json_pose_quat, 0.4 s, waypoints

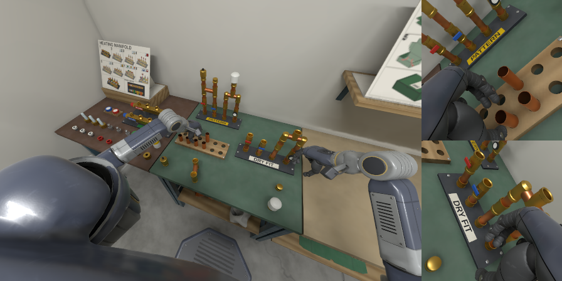R 481 -200 954, 0 0 -100, 79 61 0, 39, tips 15 20 124, 24 74 126, 7 74 125, -10 40 66, -21 39 59. L 518 282 882, 0 0 -100, -99 12 0, 33, tips 15 -23 124, 23 -71 125, 6 -71 125, -10 -40 66, -21 -39 59. Base. Head 22 51. Camera 104 29 1445, 59 24 -77, 37 -93 0
{"right": {"position": [0.481, -0.200, 0.954], "rotation": [0.000, -0.442, -0.897, -0.002], "gripper": 0.039, "thumb": [0.015, 0.020, 0.124], "index": [0.024, 0.074, 0.126], "middle": [0.007, 0.074, 0.125], "ring": [-0.010, 0.040, 0.066], "little": [-0.021, 0.039, 0.059]}, "left": {"position": [0.518, 0.282, 0.882], "rotation": [0.000, -0.662, 0.749, 0.000], "gripper": 0.033, "thumb": [0.015, -0.023, 0.124], "index": [0.023, -0.071, 0.125], "middle": [0.006, -0.071, 0.125], "ring": [-0.010, -0.040, 0.066], "little": [-0.021, -0.039, 0.059]}, "base": [0.000, 0.000, 0.000], "head": [0.381, 0.884]}

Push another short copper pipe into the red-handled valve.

{"right": {"thumb": [0.016, 0.020, 0.124], "ring": [-0.010, 0.041, 0.065]}, "left": {"position": [0.517, 0.282, 0.855], "gripper": 0.030, "thumb": [0.015, -0.025, 0.124], "index": [0.023, -0.070, 0.126], "little": [-0.021, -0.038, 0.059]}}
